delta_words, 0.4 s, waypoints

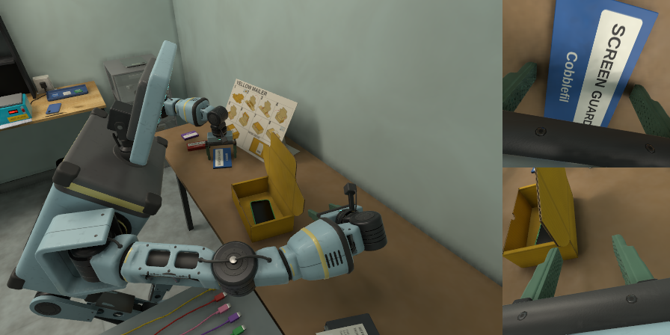R 193 620 632, -29 49 82, 94 0 33, 60. L -156 771 1160, 1 100 0, -100 1 -10, 110. Base. Camera 783, -2 59 81, 100 3 0

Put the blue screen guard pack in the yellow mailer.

R right 0 L down 3 tipaway 0 close 40 B500500500
